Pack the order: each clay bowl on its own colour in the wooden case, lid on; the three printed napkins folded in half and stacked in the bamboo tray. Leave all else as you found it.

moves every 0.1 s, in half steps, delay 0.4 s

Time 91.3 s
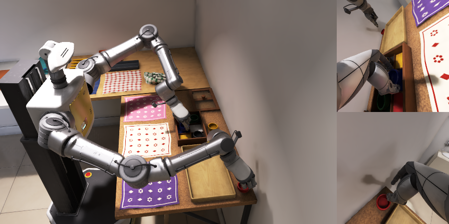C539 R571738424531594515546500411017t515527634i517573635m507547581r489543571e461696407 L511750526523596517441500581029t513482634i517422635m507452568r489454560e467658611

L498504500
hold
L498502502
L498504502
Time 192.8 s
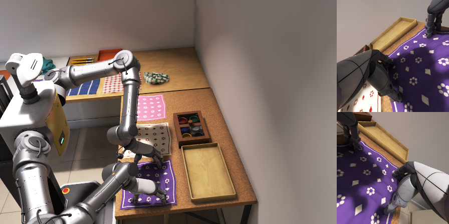C539 R469757419502600500600498508099t509493634i525609636m507607636r489609632e408681340 L465757464501600500400501492099t509506633i525391636m507391635r489391631e445657533

Rm500503500
L498504502500500502500
R498504500500500500500m500504500 L498504502500500500500m499501502
hold
R500502500500500500500 L498504502500500500500
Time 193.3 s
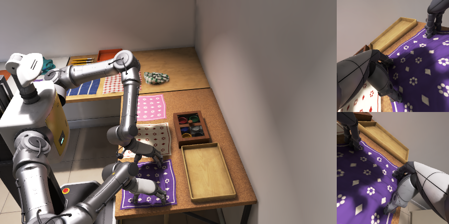C539 R468757419501600500600499508098t509494634i525609636m506608635r489609632e409681341 L465757464501600500400501492099t509506633i525391636m507391635r489391631e445657533

Rt500501501i500499500m500500501r500499500 Lt500498501i500501500m500501500r500501500
R500504502i500498500m500498500 Lt500496501m500498499r500503500
R498504502t500506501m500499500r500498500 Lt500488502i500505501m500500499r500504500
Rt500512501i500497501m500498500r500496500 Lt500480502i500509502m500503500
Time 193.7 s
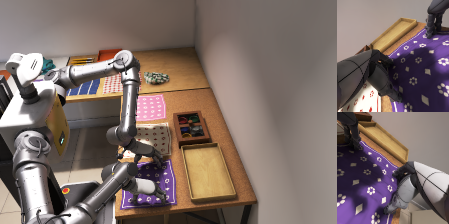C539 R468757419502600500600498508098t509494633i525609636m507609635r489609632e408681340 L465757464502600500400502492099t509507633i525391636m506391636r489391631e445657532

Rt501518502i500494502m500496501 Lt501476502i500511502m500505501
Rt500518502i500493502m500494501 Lt500479501i500507501
Rt500519501i500493501 L502504502t500480500i499507500m500505500r500501500
R502504500t500524500i499490501m500493500 Lt500480499i499507500m500505499r500502500
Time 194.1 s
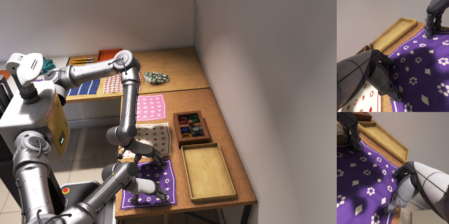C539 R469757419502600500600498508098t509494634i525607636m506609635r489608632e408681340 L465757464502600501400502492097t509506634i525393636m506391635r489394631e445657532

Rt501529499i499488501m500493500r500499500 Lt500478499i499508500m500506500r500503500
Rt501531497i499487500m500491500r500497500 Lt500482499m500505500r500505500
R502504500t501526497i500489499m500493500r500495500 L502504502t500489499i500504499r500506500
Rt500517496i500490498m500492499r500493500 Lt499495499i501501499r500506500
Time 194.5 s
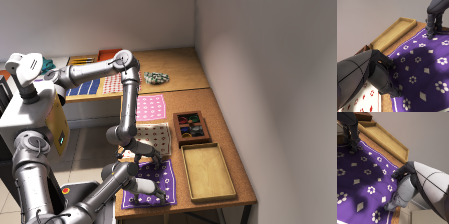C539 R468756419501600500600499508087t510501635i525602637m506606636r489604632e408681340 L464756464501600500400501492079t511494635i525403637m506395636r489395631e445657533

R498504502t499505498i500490498m500491499r500493500 Lt499497499r500505500
Rt497494500i500496498m500496499r500497500 Lt499500499i500498499r500501500
Rt496481502i500505499m500504500r500501500 Lt499505499i500495499r500498500
R496500501t495473502i500512500m500509501r500504500 Lt499509500i500493500m500499500r500496500
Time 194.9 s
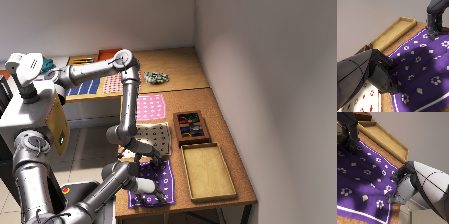C539 R469756419502600500600498508049t515528634i524591637m506596636r489601632e408681340 L464756464501600500400501492064t513486635i524408637m506402636r489401631e445657533

Rt495472501 Lt498509500i501495500
Rt496474500m500504500 Lt498510500m500498500
Rt497479499 Lt498511499
Rt498484498 Lt498512499
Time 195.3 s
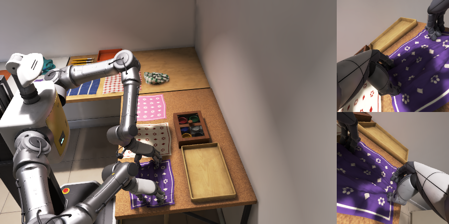C539 R469757419502600500600498508044t515529632i524588635m506591635r489596632e408681340 L465756464501600500400501492067t512488634i524407636m506403636r489404631e445657533

Rt500497499m500498500r500499500 L496504501t499505499i500501500m500502500r500502500
R498502502t501505500i500498500r500498500 Lt500496500m500501500r500504500
Rt501508501 L498504502t501484500i499506500m500504500r500505500
R498504502t501507501 Lt502475500i499511501m500507500
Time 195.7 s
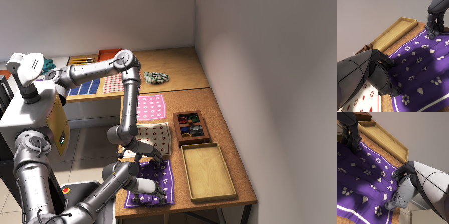C539 R469756419502600500600498508081t510501634i524598636m506598635r489599632e408681340 L465756464502600500400502492075t511493634i525402636m506401636r489401631e445657533

Rt500508501i500498500r500497500 Lt502472499i499511500m500508500
Rt501519501i500493500m500494500r500495500 Lt501480499m500506500r500503500
Rt501528500i500488500m500491500 Lt500488499i500505499m500506500r500506500
Rt502528499i500489499m500491499r500497500 Lt500492499i500504499m500506499r500509500
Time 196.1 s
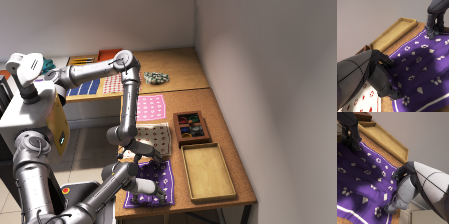C539 R468757419502600500600498508083t510498633i524597636m506599635r489598632e408681340 L465757464502600500400502492080t511498633i525404636m506400635r489405631e445657532

R502504500t501525498i500491499m500492499r500496500 Lt500494500i500502500m500505500r500508500
Rt501517498m500494499r500493500 Lt500498500i500498500m501500500r500502500
Rt499492500i501511501m500505501r500503500 Lt499505500i501493500m500495500r500494500
R500500502500500500500t498487500r500506500 L500500502500500500500t498509500i501490500m500492500r500489500
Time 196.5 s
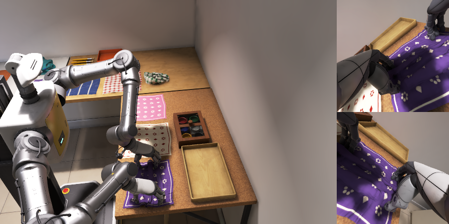C539 R468756419501600500600499508072t511504634i524590636m506595635r489593632e408681340 L464756464501600500400501492054t513483634i524414636m506410635r489409631e445657533

Rt498486500i500511500 Lt498510500
Ri500509499m500503500 Lt498510500
Rt500500499i500508499m500503500 Lt499504500i500496500m500497501
Rt501503500i500504500m500504501 Lt500501500i500497500m500497501
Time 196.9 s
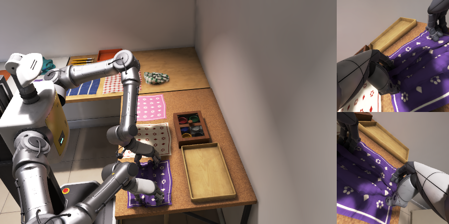C539 R468756419501600500600499508054t513516634i525584635m506588634r489589632e408681340 L465756464501600500400501492055t513484634i524413635m507412635r489414631e445657533

Ri500499500 Lt500499500i500499500
Lm500497500
Rt500501500m500505500 Lm500497500
Rm500505500 L500502502m500497500
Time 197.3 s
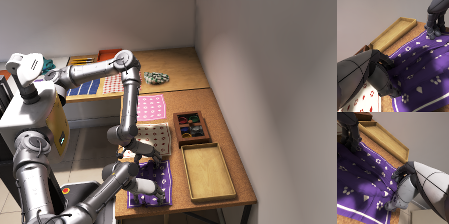C539 R468757419501600500600499508074t511504634i525596635m506592635r489595632e408681340 L465757464501600500400501492071t511494634i525406635m507407635r489405631e445657533

R500502500 L498504502
Rm501503501
Lt500499500
R498502502 L500504500
R498504502
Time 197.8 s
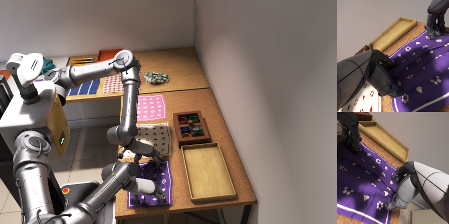C539 R468757419501600500600499508072t511507634i525595635m506595635r489595632e408681340 L465757464501600500400501492072t511494634i525405635m507406635r489405631e445657533

Rt500501500i500499500m500503501 Lt500500499m500497501r500499500
R500502502t500499500i500501500m500505501r500503500 L500506502t500501500i500498500m500495501r500498500
Rt500498501m500506501
Lt500501500
R500504502t500500501i500499500m500505501r500499500 L500504502t500501500i500501500
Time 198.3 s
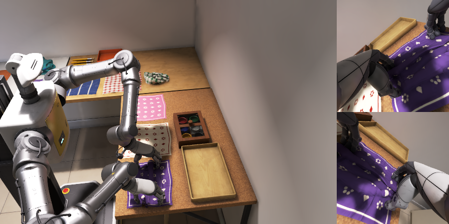C539 R468756419501600500600499508072t511507634i525595635m507595635r489595632e408681340 L465757464501600501400501492072t511494634i525405635m506405635r489405631e445657533

Rt499496500i500502501m500508501r500502500 Lt499504500i500498500m500492501r500497500
Rt499496499m500509500 Lt499505500m500491501
R498502502t499495499i500502500 Lm500490501
Rt499495499i500501500m500510500 Li500501500m500491501r500501500
Ri500503500m500510500r500502500 L500506502t499505500i500498500m500487500r500498500
R502502500t500499500 Lm500487500
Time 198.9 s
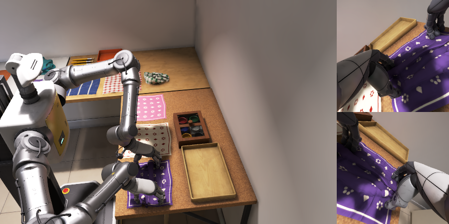C539 R468756419501600500600499508074t511506635i525596635m507596636r489597632e408681340 L465757464501600501400501492073t511494634i525403635m506405635r489403631e445657533

Ri500501500 L500504502m500487500
R500502502i500501500m500506500r500502500 Lt499506499i500498500m500491500r500498500
Rt500499500i500502500m500507500r500502500 Lt499506499i500498500r500498500
Ri500501500m500506500 Lt499506499i500497500m500492500r500498500
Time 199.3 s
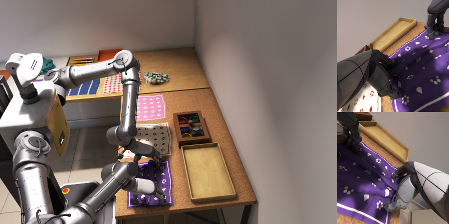C539 R468756419501600500600499508084t510501634i525600636m506602635r489600632e408681340 L465757464502600501400502492079t511497634i525402635m506403635r489401631e445657533

Rt499497500i500503500m500508500r500503500 Lt500502500i500497500m500491499r500497500
Lt500499500
R500504500 L500504502
Lt500496501i500501500m500498500r500501500
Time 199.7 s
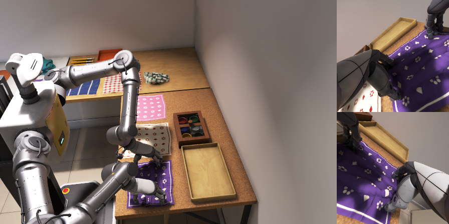C539 R468757419501600500600499508086t510501634i525602636m506604635r489602632e408681340 L465757464502600501400502492089t510503634i525399636m506395635r489398631e445657533

R500502500t500499500m500505500 Lt500492502i500504501m500503501r500505500
Rt500498500i500501500r500501500 Lt500488502i499506501m500505501
Rt499496500i500502500m500506500r500502500 L500502502t500490501i499504501r500502500
Rt500497500i500501500m500505501 L500500502t500496500i500499500r500497500
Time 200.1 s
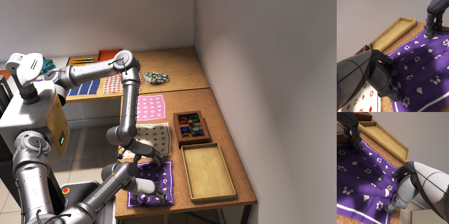C539 R468757419501600500600499508091t510498634i525605636m506607635r489605632e408681340 L464757464502600500400502492096t510505633i525396635m507390634r489395631e445657533

Rt499495499i500503499m500508500r500503500 Lt499504499i500494499m500501500r500492500
R500504502i500502500 Lt499507499i500493499m500499500r500492500
Rt500499500 L498502502t499508499
R500502502 L498504502t499506499m500498500
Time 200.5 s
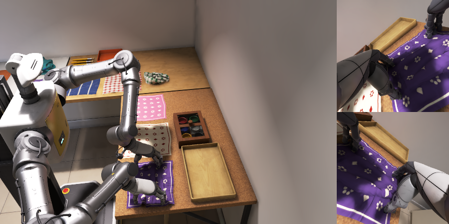C539 R468757419501600500600499508095t510495634i525606636m506607635r489606632e408681340 L465757464501600500400501492088t510500634i525399636m507392635r489399631e445657533

hold
Ri500501500m500506499r500502500 Lt500502500i500501500m500499501r500501500
Rt500499500i500502500m500507499 Lt499504499i500498500m500496501r500498500
R500502500m500505500 L498504502m500495501
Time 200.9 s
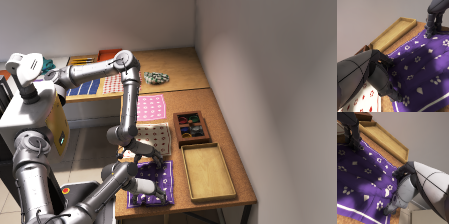C539 R468757419502600500600498508100t509492633i525609636m506609635r489609632e408681340 L465757464501600500400501492098t509506633i525392635m507392635r489391632e445657533

Rt500499500r500501499 Lm500494500
R498502502t500498500m501501500r500502499 Lt500499501i500501500m500496500r500501500
R498504502t500497499i500502499m500502500r500503500 Lt500500501i500498500m500492500r500498500
Rm500501500 Lm500491500
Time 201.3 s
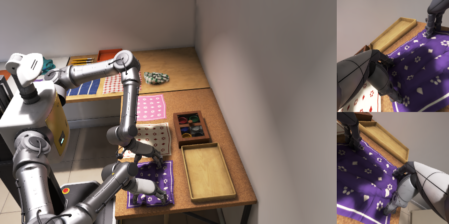C539 R468757419501600500600499508104t509492633i525611635m506615635r489610632e408681340 L465757464502600500400502492101t509509633i525390635m507392635r489390632e445657533

Lm500490500
Rm500499500 L502504502
Ri500504499 Lm500491499
Rm500498500 Lm500491499
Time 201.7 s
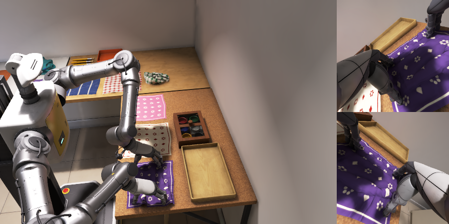C539 R468757419501600500600499508104t509490633i525610636m506616635r488613631e408681340 L464757464502600501400502492104t509510633i525388635m506391636r489388632e445657532

Ri500505499m501498501
Rt500501500i500503499m501497501
Ri500501500
Ri500499500m500496501 Lt500499501m500496499
Rt500501501i500498501
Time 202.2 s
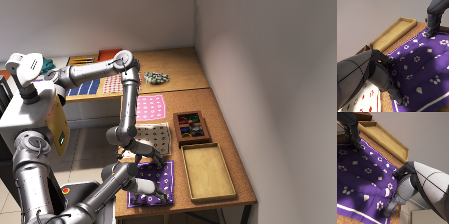C539 R468757419502600500600498508104t509489632i525611635m506616635r488614632e408681340 L465757464502600501400502492104t509511633i525387635m507387636r489387632e445657532

Rm500495501 Lm500497499
R498502502500500500500 Lm500498499
R498502502500500498500m500494501
R496500501501500496500 Lt500497501m500499500
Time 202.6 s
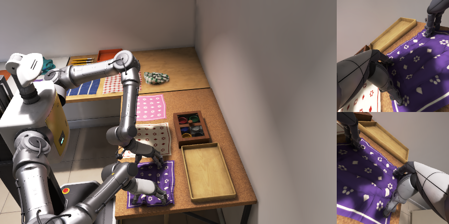C539 R468757419502600500600498508104t509489632i525613634m507615635r488614632e408681340 L465757464502600501400502492104t509511633i525387635m507385635r489387632e445657532

R496500501501500496500m500495501 L500500502
R496500501501500494500t500502501m500500501 Lm500500501
Rm500502500 Lt500497501
R496502501t500503501m500503499 Lm500501501
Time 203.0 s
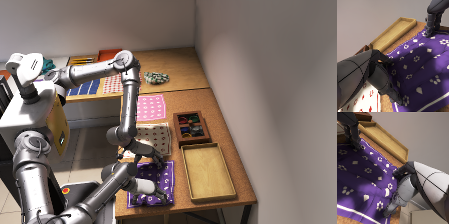C539 R468757419503600500600497508104t509488632i525612635m507613635r488614632e408681340 L465757464502600501400502492104t509512632i525387635m507385634r489387632e445657532

R494502501
R492502501 Lm499502501
R490504501
R490502501
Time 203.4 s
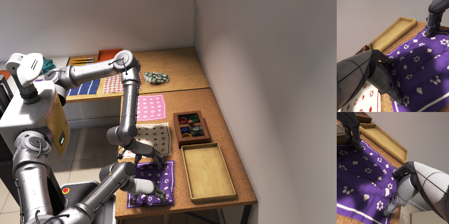C539 R468756419505600500600495508104t509489633i525612635m506611636r488614632e407681340 L465757464501600501400502492104t509510633i525387635m507385635r489387632e445657533

R488502500t500498499 Lm500502500
R486504502 Lm500503500
R486504502t499494498
R486504502t499492498
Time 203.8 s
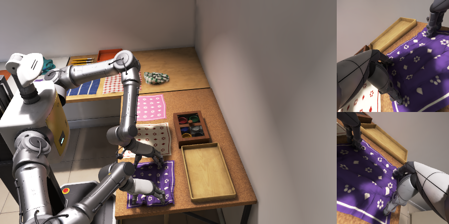C539 R467756419505600500600495509104t509493634i525612635m507612635r488614632e407680340 L465757464502600500400502492104t509510633i525387635m506385635r489387632e445657533

R486502500t499491498 Lm500503501
R488502500t499491498 Lm500504501
R490502501t499493498
R492500501
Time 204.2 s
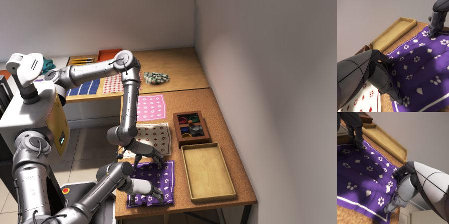C539 R465756419505600500599495509101t510496634i525612635m507612635r488614632e406680339 L465757464502600501400502492104t509510633i525387635m506386635r489387632e445657533

R494500501
Lm500505501
Rt500499499
hold
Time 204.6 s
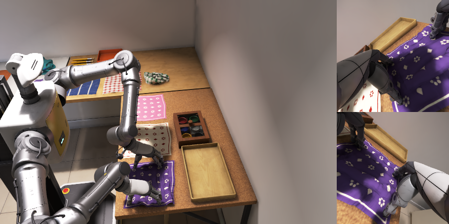C539 R463756419505600500600495508104t509489633i525612635m507612635r488614632e405680339 L465757464502600501400502492104t509510633i525387635m506386635r489387632e445657533

Rt500501500
Rt500502501 Lm500506501
R498498502t500504501
R498494502t501505502 L498498502
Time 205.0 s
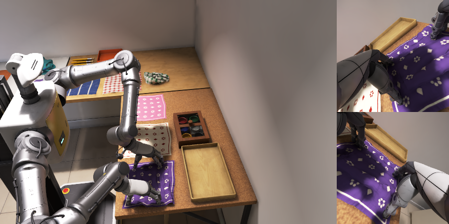C539 R463756419506600500599494508104t508487632i525612635m507612635r488614632e404680339 L465757464502600501400502492104t509510633i525387635m507386635r489387632e445657533

R498492502t501506502i500499500m500499500r500499500 L498496502t500497500i500501500
R498488502t501508502i500495501m500496500r500496500 L498494502t501496500i500506500r500504500
R500486502t501509500i500492500m500492500r500493500 L498492502t501494500i500509501m500505500r500507500
R502486502t502510500i500491500m500490500r500491500 L498490502t501493500i500510500m500507499r500510500
